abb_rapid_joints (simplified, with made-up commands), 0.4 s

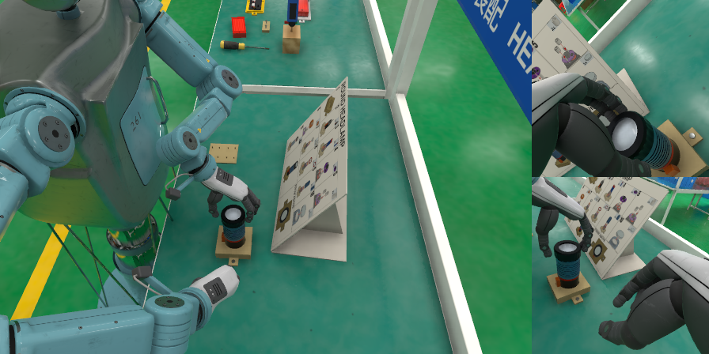R joints 29 97 -58 120 133 -32 -37, 301 -308 182, -27 40 -88, 83 56 0, 12, tips 16 28 124, 15 66 125, 6 43 74. L joints 51 -4 -89 106 11 -109 92, 321 -101 132, -1 -1 -100, -100 2 1, 63, tips 15 -8 124, 24 -85 126, 6 -86 126. Torso joints 380. Base. Camera 414 -670 904, -2 67 -75, 100 4 1
T_ROB_R: MoveAbsJ [29.2,96.9,-58.0,120.2,133.2,-32.2,-37.1], v10, fine, tool0;
T_ROB_R: g_MoveTo 12.1;
T_ROB_R: Set_thumb [15.6,27.6,124.3];
T_ROB_R: Set_index [15.0,65.9,125.3];
T_ROB_R: Set_middle [6.2,43.5,74.1];
T_ROB_L: MoveAbsJ [51.2,-4.3,-88.8,106.2,10.8,-109.0,92.2], v10, fine, tool0;
T_ROB_L: g_MoveTo 63.1;
T_ROB_L: Set_thumb [15.4,-7.5,124.5];
T_ROB_L: Set_index [24.1,-85.4,125.6];
T_ROB_L: Set_middle [6.1,-85.9,125.6];
Set_torso [379.7];
Set_base [0.0,0.0,0.0];

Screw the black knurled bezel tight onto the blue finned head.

T_ROB_R: MoveAbsJ [29.2,96.9,-58.0,120.2,133.3,-32.2,-37.2], v10, fine, tool0;
T_ROB_R: g_MoveTo 11.6;
T_ROB_R: Set_thumb [15.8,27.6,123.9];
T_ROB_R: Set_index [14.7,65.7,125.2];
T_ROB_R: Set_middle [6.6,44.0,74.3];
T_ROB_L: MoveAbsJ [51.0,-4.9,-88.8,105.6,10.6,-109.9,92.8], v10, fine, tool0;
T_ROB_L: g_MoveTo 54.6;
T_ROB_L: Set_thumb [15.4,-12.5,124.5];
T_ROB_L: Set_index [24.1,-81.4,125.6];
T_ROB_L: Set_middle [6.1,-80.9,125.6];
